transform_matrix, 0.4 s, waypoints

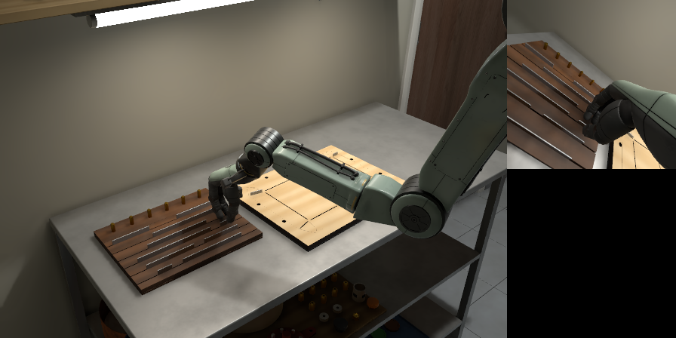R 619 222 47, 0 0 -100, 100 7 0, 10, tips 20 42 149, 31 70 150, 8 71 150, -14 48 80. Camera -299 771 798, 71 -49 -50, -57 -82 -1
matrix: -0.070 0.998 -0.003 0.619 0.998 0.070 0.002 0.222 0.002 -0.003 -1.000 0.047; gripper: 0.010; thumb: 0.020 0.042 0.149; index: 0.031 0.070 0.150; middle: 0.008 0.071 0.150; ring: -0.014 0.048 0.080

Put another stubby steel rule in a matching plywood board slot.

matrix: -0.070 0.998 -0.002 0.619 0.998 0.070 0.002 0.222 0.002 -0.002 -1.000 0.035; gripper: 0.000; thumb: 0.020 0.050 0.149; index: 0.031 0.063 0.150; middle: 0.008 0.063 0.150
